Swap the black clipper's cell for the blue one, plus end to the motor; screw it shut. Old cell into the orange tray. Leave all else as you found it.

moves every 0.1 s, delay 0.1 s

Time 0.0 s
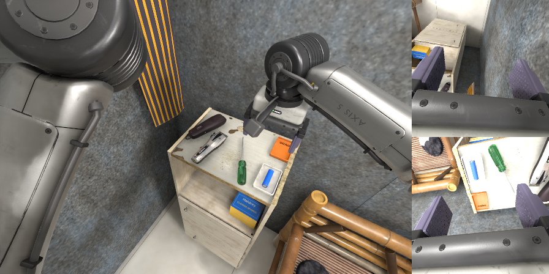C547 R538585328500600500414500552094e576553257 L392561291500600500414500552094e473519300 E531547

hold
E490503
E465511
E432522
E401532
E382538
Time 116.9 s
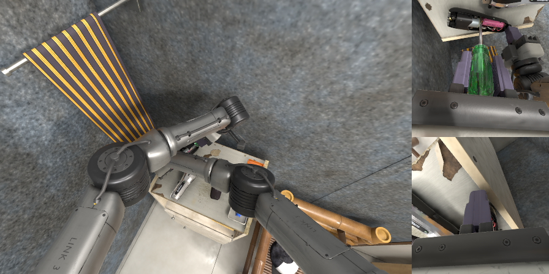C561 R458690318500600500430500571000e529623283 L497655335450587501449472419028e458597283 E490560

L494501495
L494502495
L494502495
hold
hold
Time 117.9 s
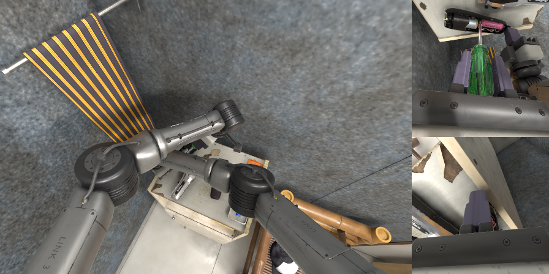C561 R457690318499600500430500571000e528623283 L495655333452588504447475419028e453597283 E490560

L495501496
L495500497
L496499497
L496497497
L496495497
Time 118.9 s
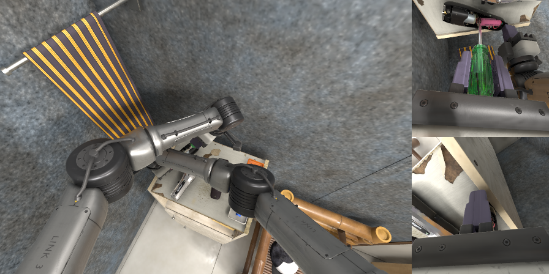C561 R457689318499600500430500571000e529623283 L494651333452588503448474419028e451594284 E490560

hold
hold
hold
L499501499
L500501501
L502500502
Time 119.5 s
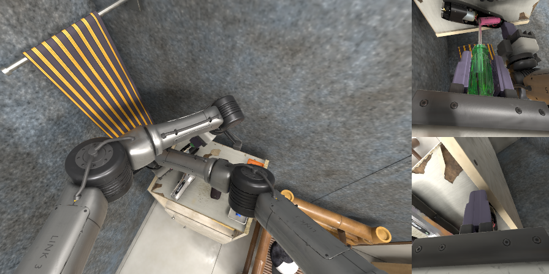C561 R457689318500600500430500571000e529623283 L494651333452588502448474419028e452594284 E490560

R503500502500500500528 L504500504
R502499502 L505500505
R502497501 L505499507
R500491501 L503496509499500498500
R500485501501500499500 L500493511500500495500
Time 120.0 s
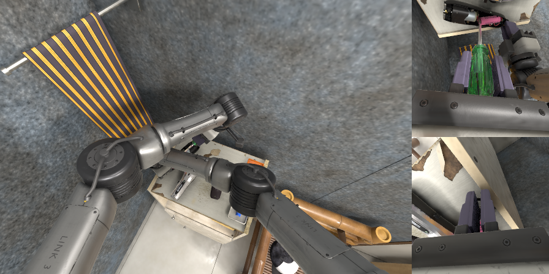C561 R458688318500600500430500571020e530622284 L496650336451587500449471419028e458593284 E490560

R503483504502500498500 L495489514500500491500
R509485507503500497500 L491487515500500489500
R516489513505500495500e511492510 L488487516500500488500
R521493519506500494500e511491511 L487489516500500488500
R525497522507500493500 L485493516500500487500
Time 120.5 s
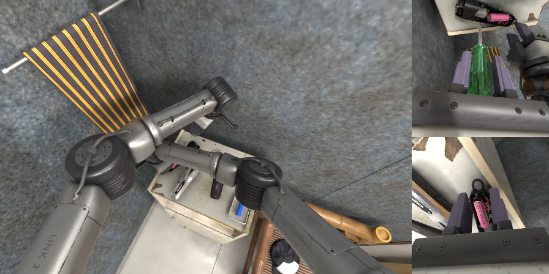C561 R463681322505600506430499571028e535619288 L492645343467594500445480419028e450590285 E490560

R527498522507500492500 L482496515500500487500
R525498520507500492500 L481499514500500487500
R521498519507500493500 L481499514500500488500
R515499514505500495500 L481499514500499488500
R510500508503500497500 L483500513500499489500
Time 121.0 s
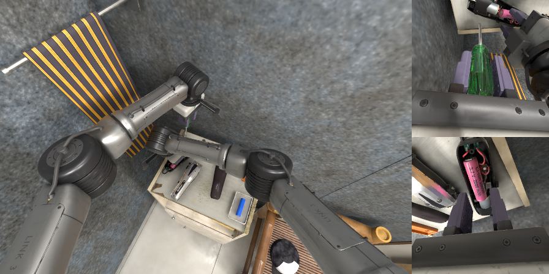C561 R475680333518597518430500571028e539617291 L483643351489599500442493419028e440591284 E490560

R504500503 L487500509500500492500
L492500506500500495500
hold
L499500501
R500500500
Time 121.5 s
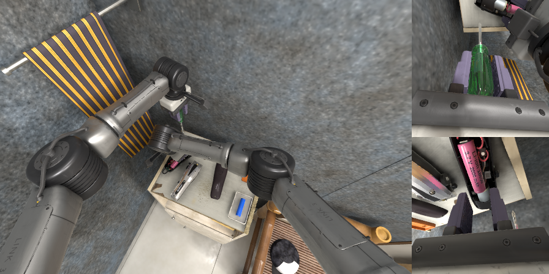C561 R477680334519596520430500571028e540617291 L478643354500600499442500419028e437592284 E490560

hold
hold
R500504500500498500500
R499508499500496499500
R499513499501495499500
R499513500501495500500
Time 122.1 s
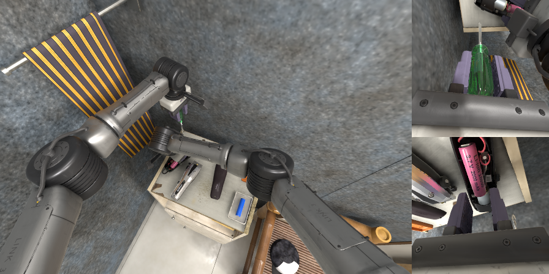C561 R476684334519596521426500567028e539618290 L478643354500600499442499419028e437592284 E490560

R500511501
R501507502
hold
R501501500
R501500500500500499481
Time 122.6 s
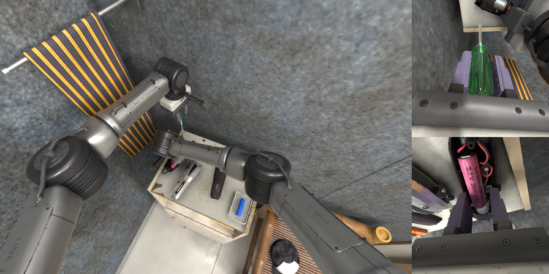C561 R477686334518596522425499566028e538619290 L478643354500600499442499419028e437592284 E490560

hold
hold
hold
R500500500
hold
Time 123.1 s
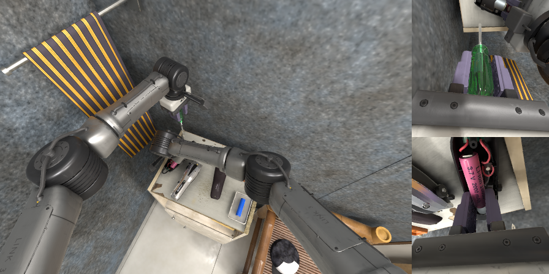C561 R477686334519596522425500566017e538619289 L478643354500600499442499419028e437592284 E490560

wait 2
R500498500
R500495501
R501489501
R502484501e509492507
R507480500499499501500e516491510
R513479498498498501500e524493510
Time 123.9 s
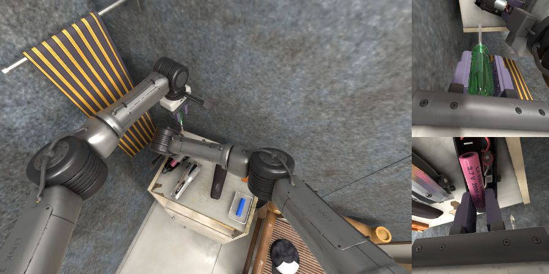C561 R478680335519596522425500566017e542616292 L478643354500600499442499419028e437592284 E490560

R527485495497496502500e539498510
R540492493496495502500e552501508
R551497493495494503500e560502504
R556500492494494503500e563501500
R558501492494493503500
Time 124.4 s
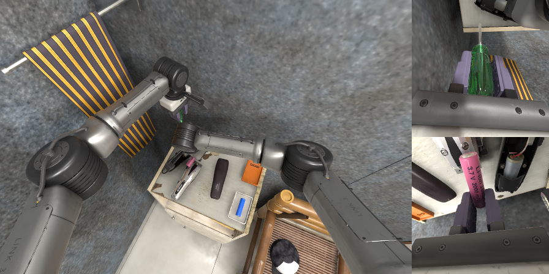C561 R499676331512598516419500558017e569616295 L478643354500600499442500419028e437592284 E490560

R558502492494493503500
R557501492494493504500
R557501492494493504500
R557501492494493503500e554489484
R557501492494493503500e550487483
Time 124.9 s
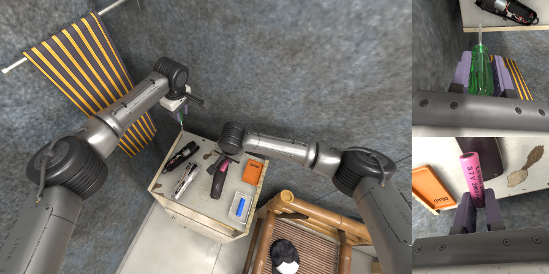C561 R529676327504600507412501547017e600614289 L478643354500600499442500419028e437592284 E490560

R552503492495494503500e544488482
R545507493496495503500
R531512495497496502500
R518516498498497501500
R507515499
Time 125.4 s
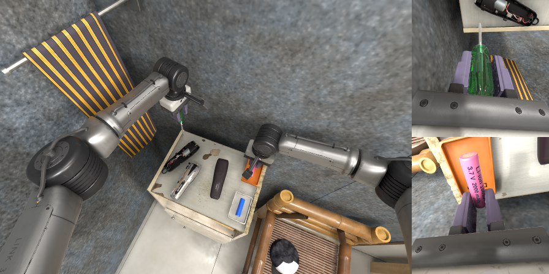C561 R549681324500600501408500539017e615611281 L478644354500600499442499419028e437592284 E490560

R502511500
R500506501
hold
R500500500
hold
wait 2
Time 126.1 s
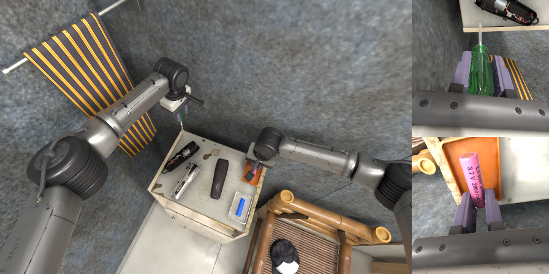C561 R550684324500600501408500539017e615612280 L478644354500600499442499419028e437592284 E490560

R499504499500502500500
R499509498500504500500
R499513497500504500500
R499514498500504500500
R499511499
R499506500500501500511
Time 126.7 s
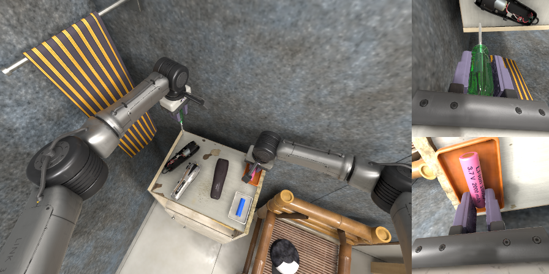C561 R550690323500600500410500544017e613616280 L478644354500600499442499419028e437592284 E490560

R500502500
hold
hold
hold
hold
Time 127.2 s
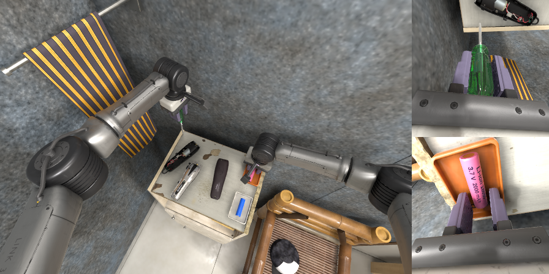C561 R550691323500600500411500545028e613616280 L478644354500600499442499419028e437592284 E490560

hold
hold
R500497500
R500492499
R498486495
R495483489502499499500
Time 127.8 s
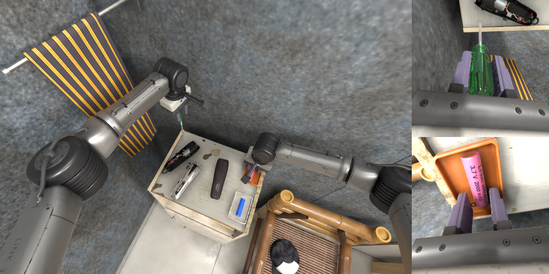C561 R550688322500600501411500545028e614615279 L478644354500600499442499419028e437592284 E490560

R489483479504498498500
R485486469505498497500e504498499
R483492462506497497500e501502498
R482497460507497497500
R481502461506497497500
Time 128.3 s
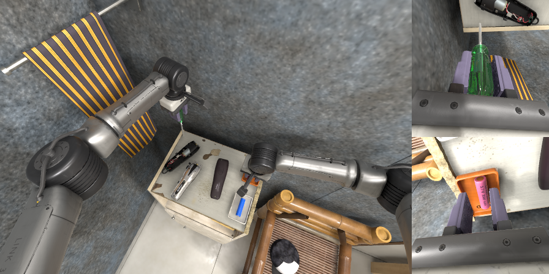C561 R543681308504599510409500541028e616615278 L478643354500600499442499419028e437592284 E490560

R483503464506498498500
R487503473504498498500
R492502483503499499500
R496501493
hold
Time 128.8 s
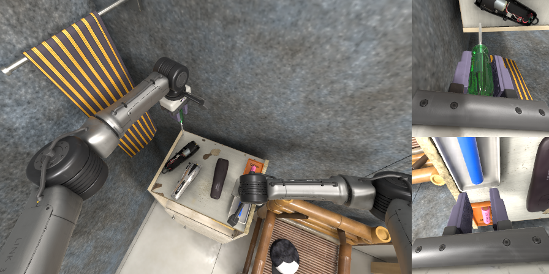C561 R536683294507598518408499539028e613620276 L478643354500600499442499419028e437592284 E490560

R500500500
hold
R500501500
R500505500
R500509500
R500513499
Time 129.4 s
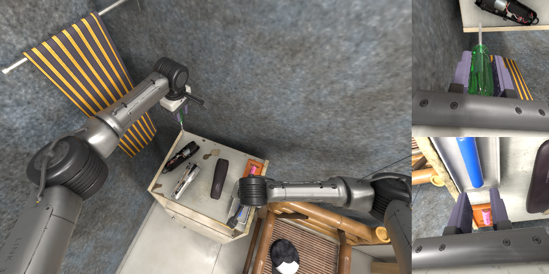C561 R536684293507598518408499538028e612621276 L478643354500600499442499419028e437592284 E490560

R501515500
R501512500e497502500
R500507500
R500503500
hold
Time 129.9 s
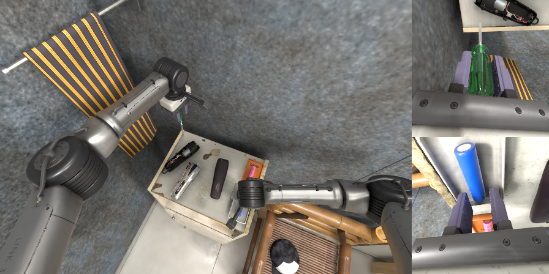C561 R536689293507598518408499539028e611623276 L478643354500600499442499419028e437592284 E490560

hold
R500499501500500499481
hold
hold
hold
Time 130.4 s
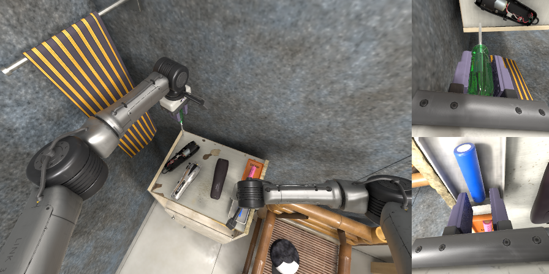C561 R536689293508598518408500538028e611623276 L478644354500600499442499419028e437592284 E490560

hold
hold
hold
hold
R500496500
R499491501 L501500500
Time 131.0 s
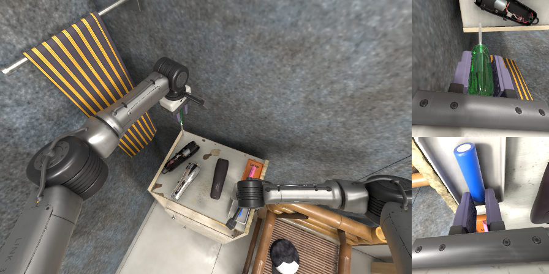C561 R536688293508598518408500538017e611623276 L478644354500600499442499419028e437592284 E490560

R493483505500501500500 L504500498
R486477510500503500500 L508501495
R474475519500506500500 L513502491
R464476526500507500500 L518502489e501501500
R456482531500508500500e456500524 L518503489500501500500e501501500
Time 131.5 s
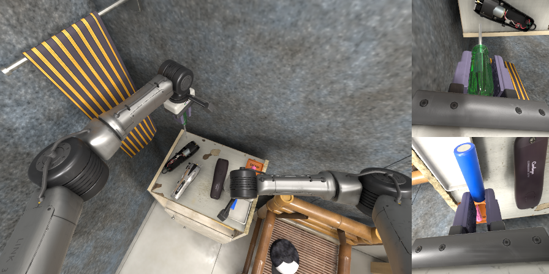C561 R524677302509598517411500546017e603621282 L484644350500600500442499419028e437593284 E490560

R453488533500509500500e451500522 L515503490
R452494535501510500500e447501519 L510505490
R452497535503510499500e444500515 L504505492
R452499536506510497500e440498513 L499506494
R452500536508510495500 L497506497
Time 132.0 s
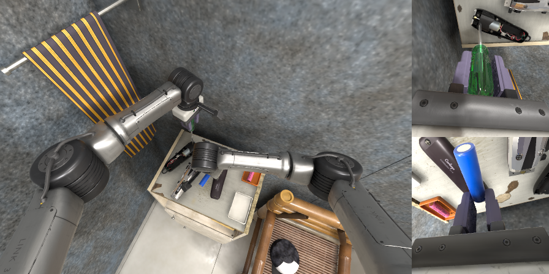C561 R501675319514597519420500560017e574621292 L488647346500600499441500419028e436594283 E490560

R455504534509509493500 L497506498
R460506531509508493500 L498504499
R467509525507506495500 L499505499500500500500
R475510519505505496500
R485510512503503498500
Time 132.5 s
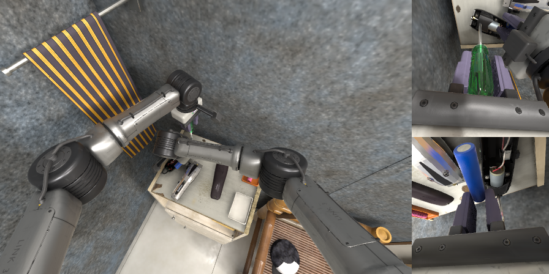C561 R482678333528592527429500571017e544619291 L487647346501600499441500419028e436595283 E490560

R491507507502502499500
hold
R499502500
R501501500
hold
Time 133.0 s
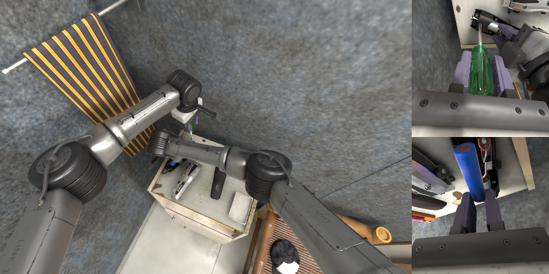C561 R480680336529591528431500572017e539618290 L487647346501600499441500419028e436595283 E490560

R500501499
R499503499501500499500
R499507498502500498500
R498509497502500498500
R497509496
R496508496
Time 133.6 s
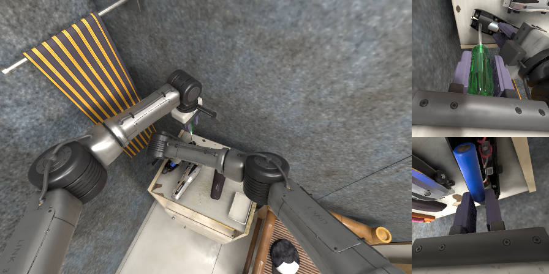C561 R479683335531590530431500572017e536620288 L487647346501600499441500419028e436595283 E490560

R498507497
R498506497498500502500
R499505498497500504500
R499504498496499504500
R499504498497500503510
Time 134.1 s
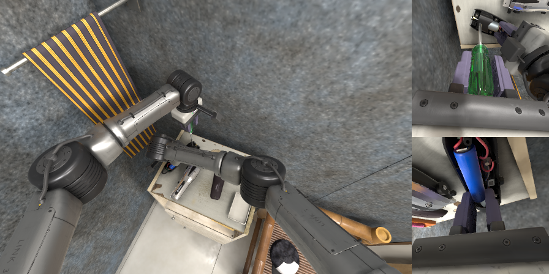C561 R478686335528592528430499572017e536621288 L487647346500600499441500419028e436595283 E490560

R499503497498500501506
hold
hold
hold
hold
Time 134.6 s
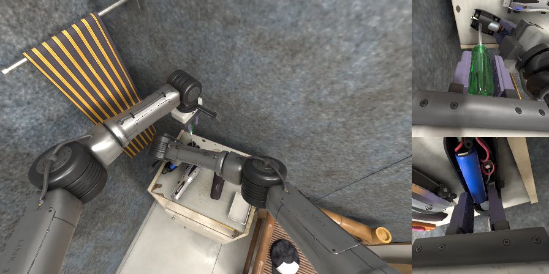C561 R478686334527593526430500572023e536621287 L487647346501600500441500419028e436595283 E490560

R500500500
hold
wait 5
R501501498
hold
hold
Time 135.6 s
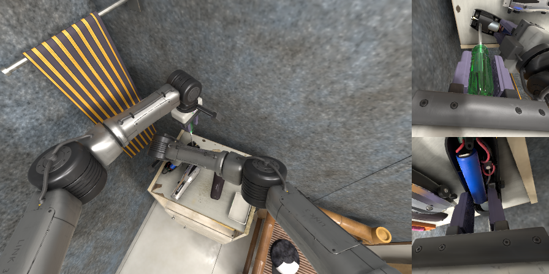C561 R478686334527593526430500572023e537621287 L487647346501600499441500419028e436595283 E490560

hold
R499498499
R499495499e501495504
R500492500
R502492501
R503493501
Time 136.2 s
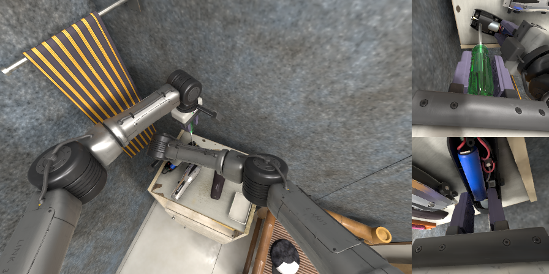C561 R478684334527593526430500572023e538619289 L487647346501600499441500419028e436595283 E490560

R503495501
R502497501
hold
hold
R500501499500500500477
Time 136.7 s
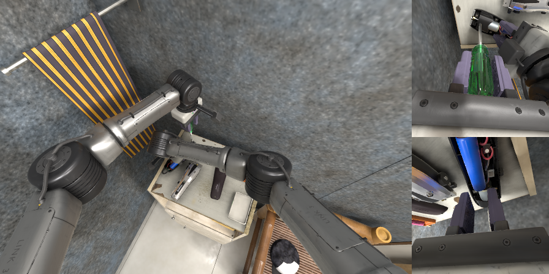C561 R479682335527593526430500572023e539619290 L487647346501600499441500419028e436595283 E490560

hold
hold
hold
hold
hold
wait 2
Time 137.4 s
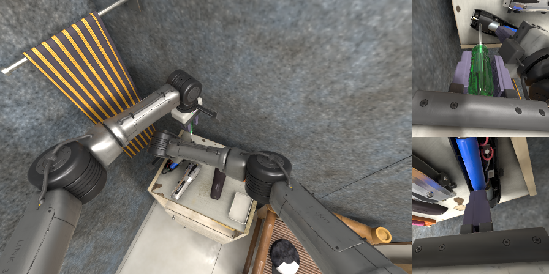C561 R479682335527593526430500572000e539619290 L487647346501600499441500419028e436595283 E490560

hold
R500503500
R500505499
R499506498
R498505497
R498505497
